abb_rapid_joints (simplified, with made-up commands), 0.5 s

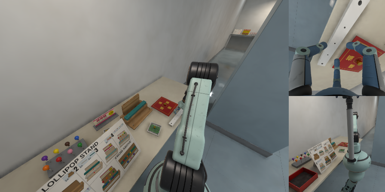R joints 73 46 96 22 36 -91, 189 -517 74, 16 -1 -99, 99 0 16, 58, tips 0 -37 147, 32 18 146, -32 19 146. Torso joints 317. Base. Camera 25 146 760, 52 -58 -63, -75 -67 0
MoveAbsJ [72.9,45.6,95.8,22.2,36.3,-90.6], v10, fine, tool0;
g_MoveTo 57.7;
Set_thumb [0.0,-37.3,146.8];
Set_index [31.5,18.1,146.1];
Set_middle [-31.8,18.7,146.4];
Set_torso [316.9];
Set_base [0.0,0.0,0.0];

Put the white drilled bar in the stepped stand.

MoveAbsJ [71.7,51.1,94.3,25.2,32.0,-92.4], v100, fine, tool0;
g_MoveTo 62.4;
Set_thumb [0.0,-39.3,146.9];
Set_index [33.5,19.1,147.1];
Set_middle [-34.0,19.8,147.0];
Set_base [0.0,-0.2,0.0];
